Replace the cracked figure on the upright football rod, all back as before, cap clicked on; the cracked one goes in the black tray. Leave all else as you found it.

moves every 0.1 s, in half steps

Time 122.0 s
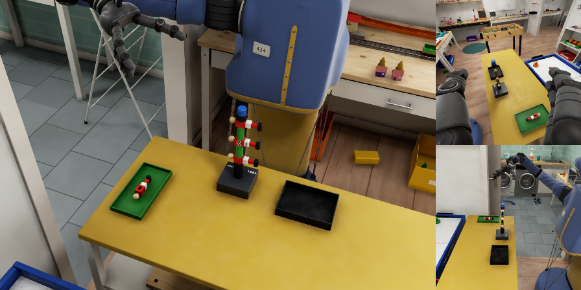C542 R460660517571536440432511427152t500408677i515590678m485590678e368682662

R504498502t500501500i500499500m500499500
R510500499506502499500t500509500i500491500m500491500
R521502494514506497500t500512500i500488500m500488500
R535506488525510493500t500511499i500489499m500489499
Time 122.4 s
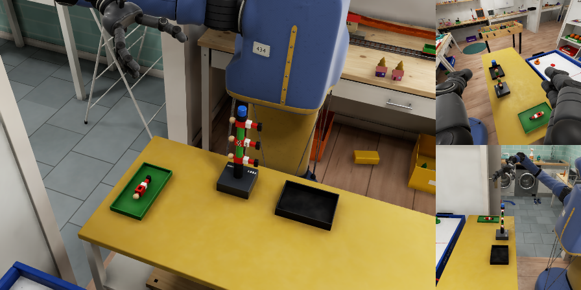C542 R463660516570539440431518430139t500418677i515580679m485580679e368681659

R545508485535516492500t500508499i500490499m500490499
R549506483541520492500t500507500i500489500m500489500
R549506483545524489500t500506500i500488500m500488500
R545506483549528489500t500506500i500488500m500488500
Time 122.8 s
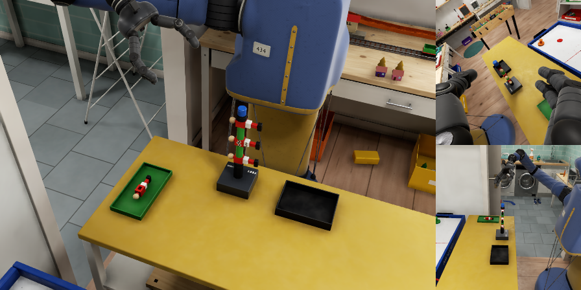C542 R472663512565552445424544453116t500427677i515566678m485566678e369674645

R543506486549530491500t500507500i500488500m500488500e517448430
R543504486548532493500t500508500i500488500m500488500e519444434
R541502486546534493500t500508500i500488500m500488500
R539504486544534494500t500509500i500488500m500488500
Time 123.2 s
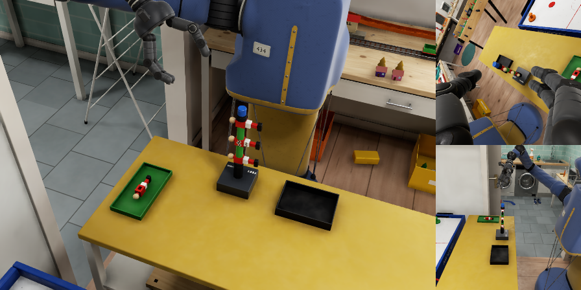C542 R481665509556567452421560491093t500436677i515552678m485552678e374662628

R539504486544536496500t500509500i500488500m500488500
R537502486542538498500t500510500i500488500m500488500
R539502488540540498500t500510500i500488500m500488500e540440440
R539502488538542498500t500510500i500488500m500488500e544418463
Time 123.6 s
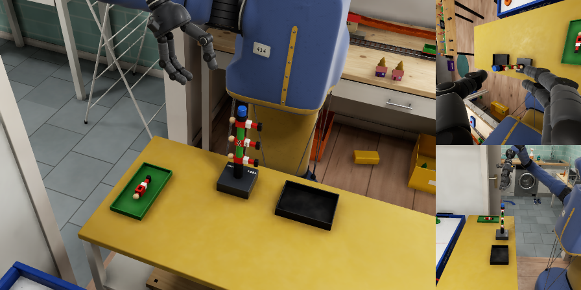C542 R488667506546579460427559534067t500448677i515538678m485538678e382649613

R537500488538542500500t500512500i500488500m500488500e552398481
R535500488536544500500t500512500i500495500m500495500e559390490
R537502486534546503500t500512500i500495500m500495500e566392493
R537500486532546503500t500512500i500496500m500496500e576392492
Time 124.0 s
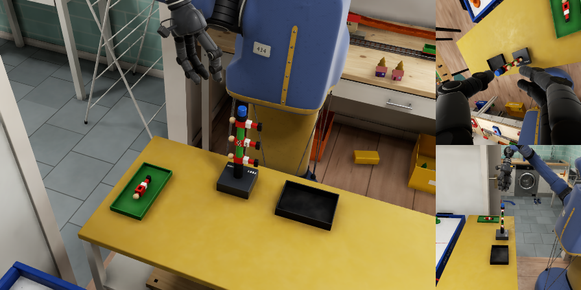C542 R496668503535589471445544571044t500462677i515529678m485529678e396625609

R537502486531548505500t500504500i500499500m500499500e581396488
R537502484529548505500t500508498i500493498m500493498e585406483
R539502486527550507500t500504500i500499500m500499500e590416475
R541502486525550509500t500506498i500496499m500496499e598422472
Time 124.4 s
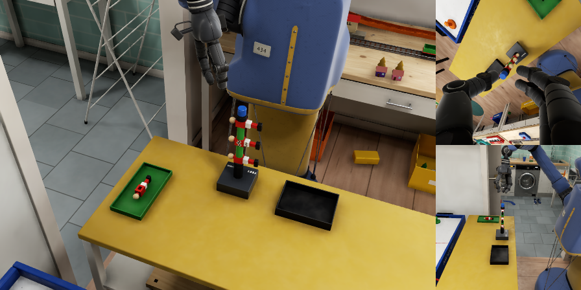C542 R504670499522596481475524594032t500470676i515525677m485525677e416604604

R543502484523550510500t500513497i500491498m500491498e606424473
R545504483521552512500t500502500i500499500m500499500e607436465
R547506483521552512500t500506499i500497499m500497499e611444463
R544512481517550512500t500494502i500507502m500507502e606454459
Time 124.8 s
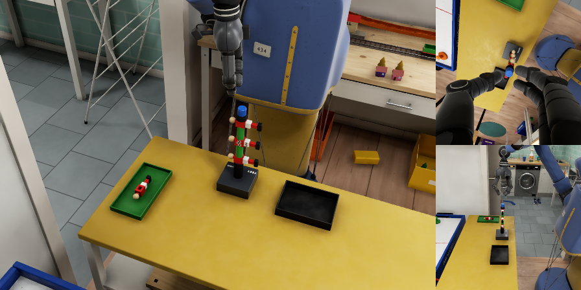C542 R513672495509599493512506599021t500477675i515521676m485521676e441588597

R539520484513544513500e592472456
R529526491511536511500e577478468
R516526496507524509500t500498501e552488481
R506516501503514506500e523498486
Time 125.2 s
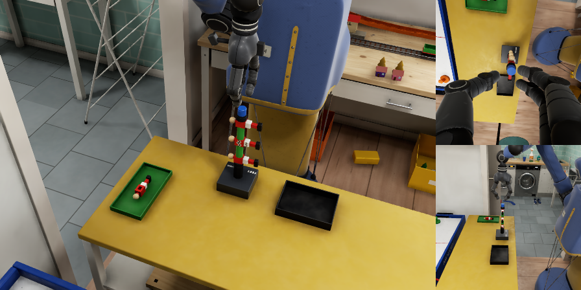C542 R517677494500600500535500594032t500472676i515527678m485527678e458583591

R502506502
R502500502500500500500
hold
hold
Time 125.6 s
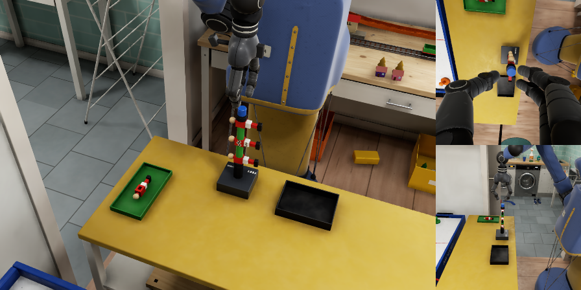C542 R517678494500600500536500593032t500472677i515527678m485527678e458583590

hold
R504496502
R506496501
R506496501
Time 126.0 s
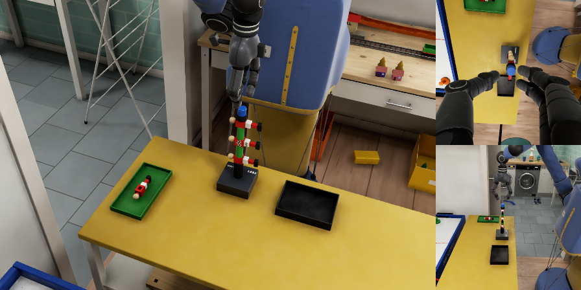C542 R518678494500600500536500593032t500472677i515527678m485527678e458583590

hold
hold
R506514503t500502499i500498499m500498499
R511530505t500505499i500496499m500496499
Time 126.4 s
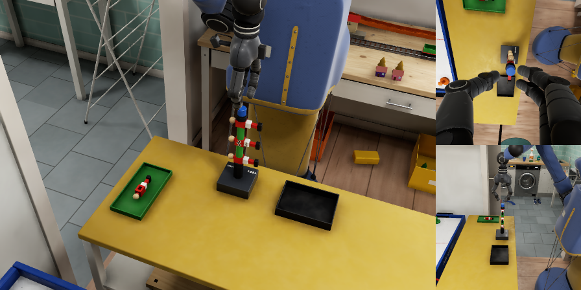C542 R518680494500600500536500593030t500473676i515526678m485526678e458583590

R509540505t500502500i500498500m500498500
R506540503t500504499i500497499m500497499
R504532502t500498501i500501501m500501501
R504522502
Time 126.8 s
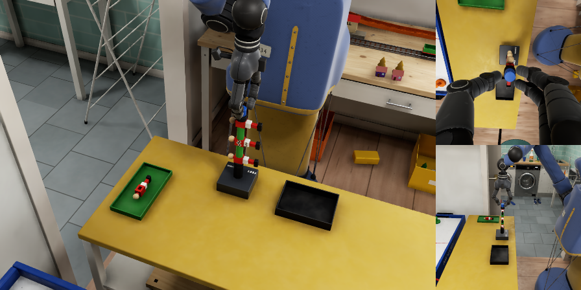C542 R519688494500600500536500593026t500475676i515524678m485524678e454587586

R504510502t500498501
hold
R502498502
Rt500505500i500494500m500494500
hold
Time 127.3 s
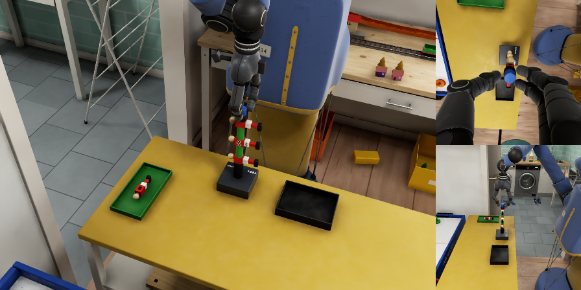C542 R519689494500600500536500593024t500476677i515523678m485523678e454588585

Rt500505500i500494500m500494500
Rt500505500i500494500m500494500
Rt500505500i500494500m500494500
Rt500505500i500498500m500494500
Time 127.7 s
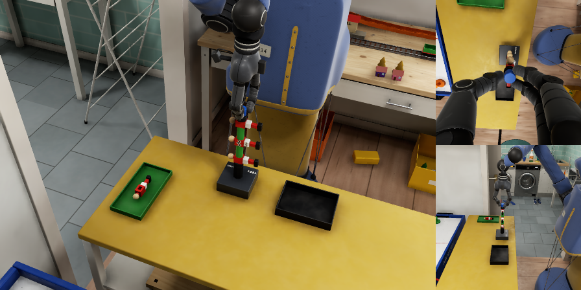C542 R519689494500600500536500593013t500481677i515517679m485517679e454588585

Rt500505498i500495498m500496498
Rt500514494i500488495m500489495
Rt500522489i500481492m500483492
Rt500517492i500485494m500486494
Rt500517492i500485494
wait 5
R502496504
hold
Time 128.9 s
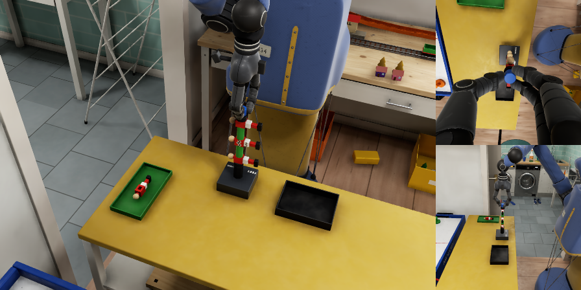C542 R519689494500600500536500593009t500483676i515515678m485514678e453588585

Rt500519492i500484494m500486495
Rt500521490i500482493m500484494
R502494502t500525488i500480491m500482492
R502490502
R502484502
R502480504m500481492
R504478504e511490507
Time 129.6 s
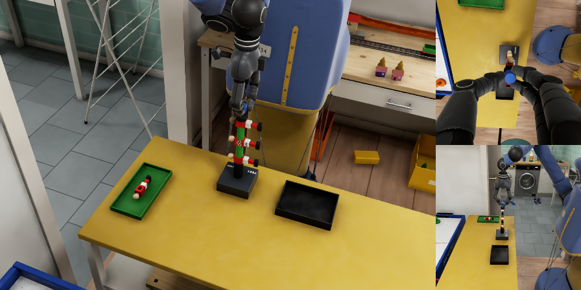C542 R519687495500600500536500593008t500483676i515515678m485514678e454587586

R504484502
R502484500
R502480500
R502476500
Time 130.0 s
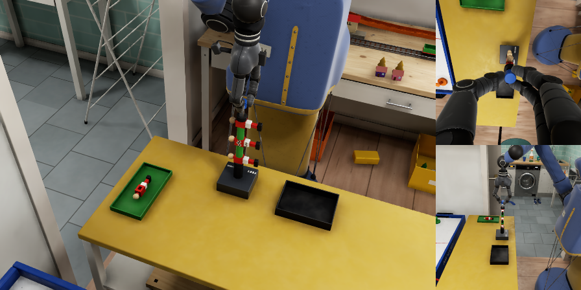C542 R519683494500600500536500593008t500483676i515515678m485514678e456585588

R504482502
hold
hold
hold
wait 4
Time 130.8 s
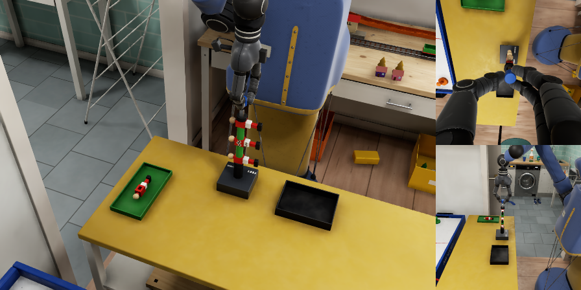C542 R519682494500600500536500593008t500483676i515515678m485514678e457584589

R498484502
R492470505
R481472514
R466486522
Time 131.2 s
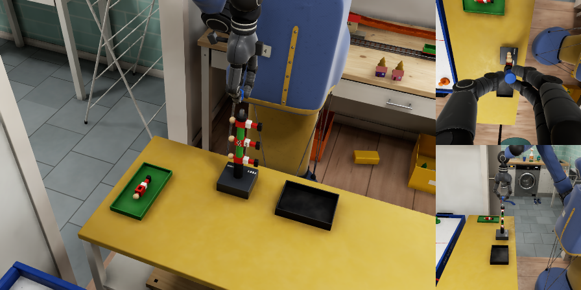C542 R516677496500600500536500593008t500483676i515515678m485514678e456583592

R449514527e458506524
R441540530502500500500e446516520
R445564530e437530511
R451578527e436538501
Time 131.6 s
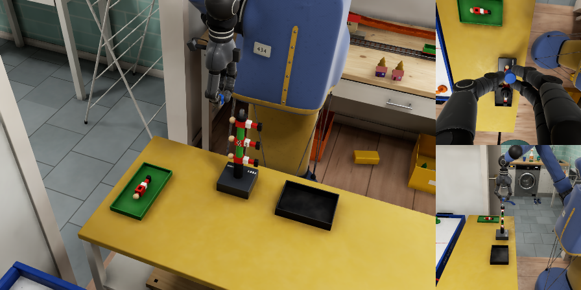C542 R503688502500600500536500593008t500483676i515515678m485514678e445586597

R460586522e441540492
R468590519e446542485
R474596517500500502500e452546479
R479596514e457546474
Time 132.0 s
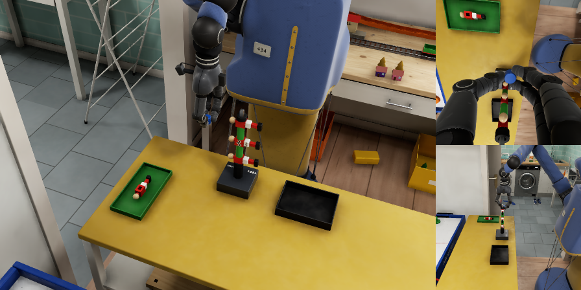C542 R495709506499600500536500593008t500483676i515515678m485514678e433595594

R483598512e463548470
R487598509502500500500e466548467
R491600509e470550465
R493598507e474550462
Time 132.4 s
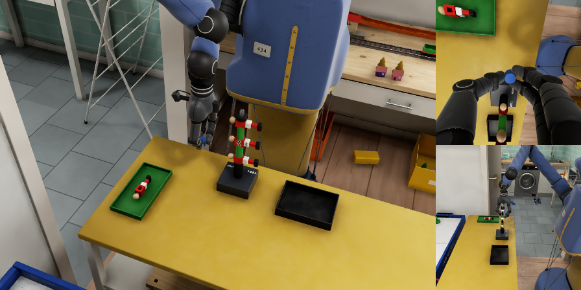C542 R492732508500600502536498593008t500483676i515515678m485514678e426605587

R497594506e478550462
R498586504e482548462
R500570502
R500552502
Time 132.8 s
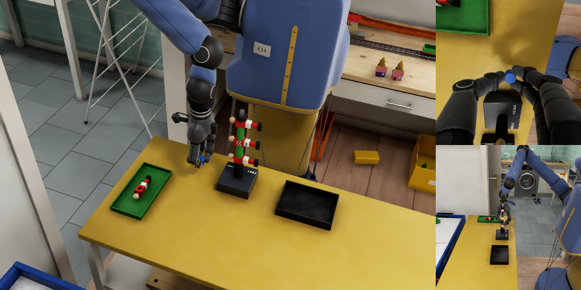C542 R491750508500600502537498593008t500483676i515515678m485514678e423615579

R502534502
R502524502t500524488m500482492
R504518502t500516492i500487494m500489494
R504516502t500502498i500500499m500501499
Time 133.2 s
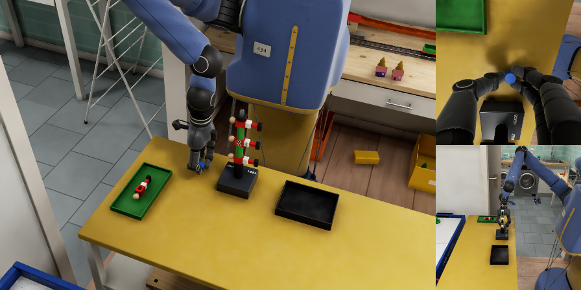C542 R491756508500600501537499593009t500483676i515516678m485514677e422619576

R502510502t500491500i500508500m500510500
Rt500490501i500509500m500511501
Rt500490501i500509500m500511501
Ri500505500m500505500
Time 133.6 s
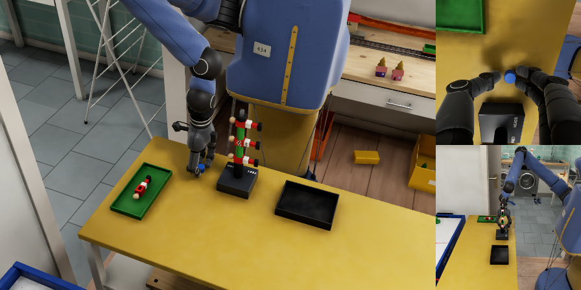C542 R491757508500600501537499593029t500473676i515525678m485526678e421620575

R502496500t500493501i500504500m500504500
R502482500t500496500i500503500m500503500
R504466500t500498500e507480513
R504450502
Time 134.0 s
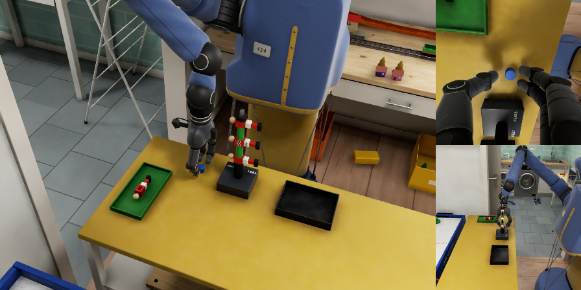C542 R491752508500600501536499593037t500469677i515528678m485529678e422617577

R504440502
R504424500
R504412498e512460535
R508402497e518454538
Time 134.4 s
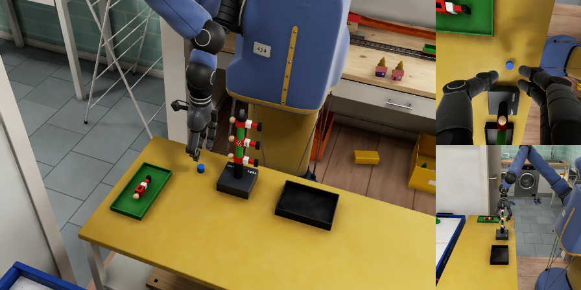C542 R491735508500600501536499593037t500469677i515529678m485529678e424609584

R512398497e520456536
R514396497e524456534
R516400494e527458529
R521400492500500500500e531460525
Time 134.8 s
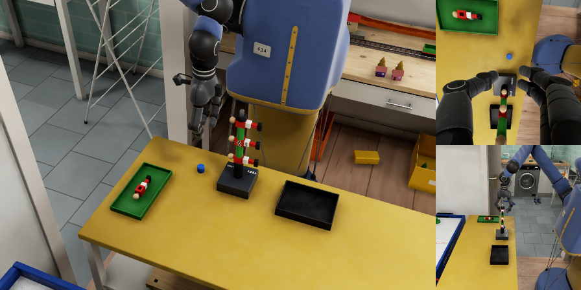C542 R494713507500600501536499593037t500469677i515529678m485529678e429599592

R525402489e536460520
R529402487
R535404484
R544410479
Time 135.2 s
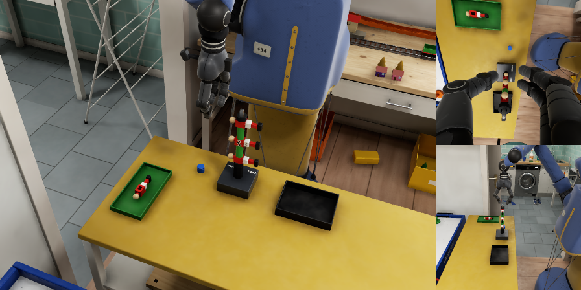C542 R500692503500600501536499593037t500469677i515529678m485529678e438590596

R552416477498500500500e562464498
R560430474
R565444471
R559474472
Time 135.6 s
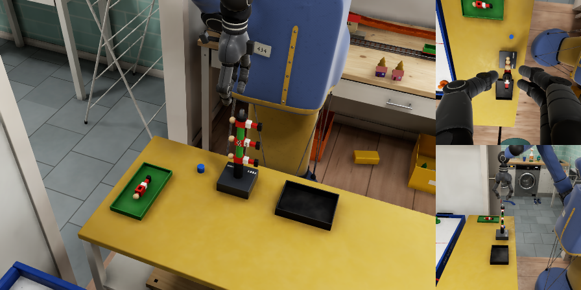C542 R513678497500600500536500593037t500469677i515529678m485529678e453583594

R548500477
R531516485
R517522494
R508516499
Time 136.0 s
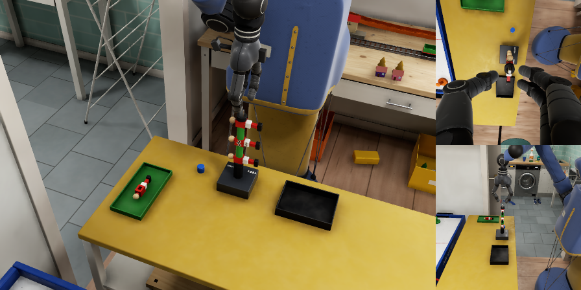C542 R519682494500600500536500593037t500469677i515529678m485529678e457584589

hold
hold
hold
R504498502
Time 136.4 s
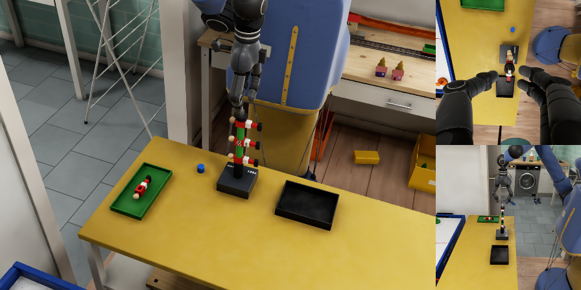C542 R519682494500600500536500593037t500469677i515529678m485529678e456585588

R504506502t500502500i500499500m500499500
R504520502t500505499i500497499m500496499
R504534502t500502500i500499500m500499500e491514487
R504542502t500505499i500496499m500496499
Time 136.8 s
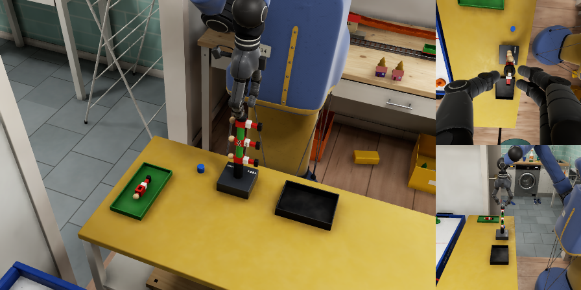C542 R519688494500600500536500593032t500472676i515527677m485527678e455586587

R504536502t500499501i500500501m500500501
R502526502
R502516502
Rt500499500
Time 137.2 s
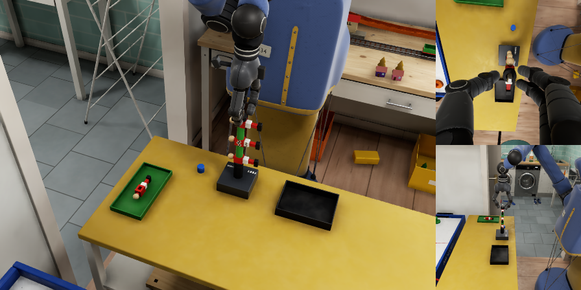C542 R519693494500600500536500593033t500472677i515527678m485527678e453589584

hold
Rt500505500i500495500m500495500
Rt500507500i500494500m500494500
R502498502t500505500i500494500m500494500
Rt500506500i500494500m500494500
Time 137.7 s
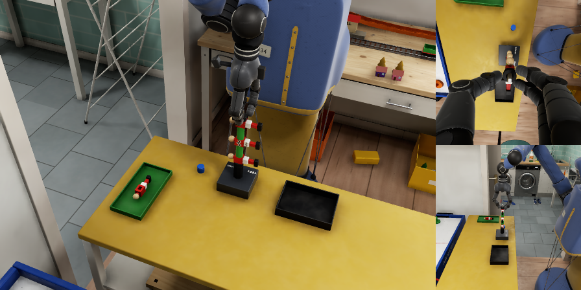C542 R519693494500600500536500593022t500477677i515522678m485522679e453589584

Rt500502500i500498500m500498500
Rt500504499i500497499m500497499
Rt500507497i500494498m500495498
Rt500510496i500492497m500493497
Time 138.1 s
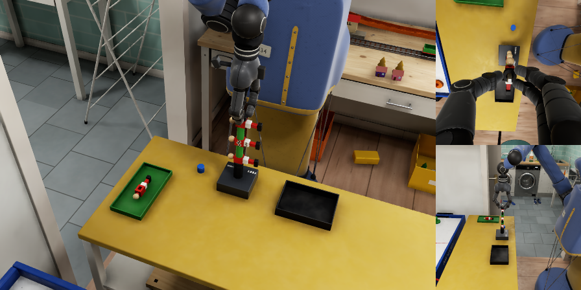C542 R519693494500600500536500593018t500479677i515520678m485520678e453589584

hold
Rt500510497i500491497m500492498
Rm500493498
hold
